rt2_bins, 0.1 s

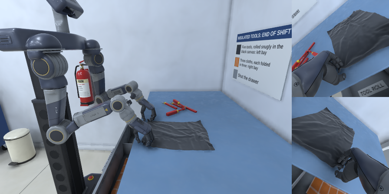R 437 -139 840, -6 7 -100, 100 0 -7, 27, tips 15 26 124, 21 68 125, 4 68 125, -13 69 122, -27 70 109. L 437 109 841, -7 -7 -99, -100 0 7, 26, tips 15 -26 124, 21 -67 125, 4 -67 125, -13 -68 121, -27 -70 109. Base. Camera 535 -805 1282, -11 95 -30, 99 10 -4

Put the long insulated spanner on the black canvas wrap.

0 128 128 132 128 128 128 164 128 128 128 128 128 128 128 128 128 128 128 128 128 128 128 128 128 132 128 128 128 166 128 128 128 128 128 128 128 128 128 128 127 128 128 128 128 128 128 128
